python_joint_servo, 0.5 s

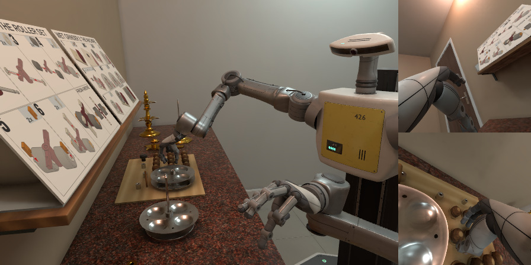R joints 76 97 -103 112 51 -66 100, 546 -626 59, -11 -8 -99, 59 -81 0, 42, tips 14 22 134, 26 80 136, 7 81 135, -11 44 71. L joints 41 47 -48 115 -33 -71 94, 722 213 237, 89 2 -46, -44 -23 -87, 104, tips 9 10 133, 25 -111 135, 7 -113 136, -11 -44 71. Torso joints 578. Base. Camera 1027 575 558, -46 -85 -27, -87 49 -5
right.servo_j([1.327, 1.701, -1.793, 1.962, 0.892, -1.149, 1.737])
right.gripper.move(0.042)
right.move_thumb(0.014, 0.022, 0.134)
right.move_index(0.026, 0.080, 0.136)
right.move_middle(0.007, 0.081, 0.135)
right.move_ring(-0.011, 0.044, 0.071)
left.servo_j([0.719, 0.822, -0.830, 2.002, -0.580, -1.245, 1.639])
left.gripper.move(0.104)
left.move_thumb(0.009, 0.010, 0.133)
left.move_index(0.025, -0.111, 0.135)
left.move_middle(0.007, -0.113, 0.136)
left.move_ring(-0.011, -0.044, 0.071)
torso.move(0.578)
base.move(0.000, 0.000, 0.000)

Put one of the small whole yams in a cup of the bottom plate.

right.servo_j([1.334, 1.682, -1.864, 1.953, 0.850, -1.107, 1.788])
right.gripper.move(0.025)
right.move_thumb(0.016, 0.031, 0.134)
right.move_index(0.026, 0.070, 0.136)
right.move_middle(0.007, 0.071, 0.135)
left.move_index(0.026, -0.113, 0.135)
left.move_middle(0.006, -0.113, 0.136)
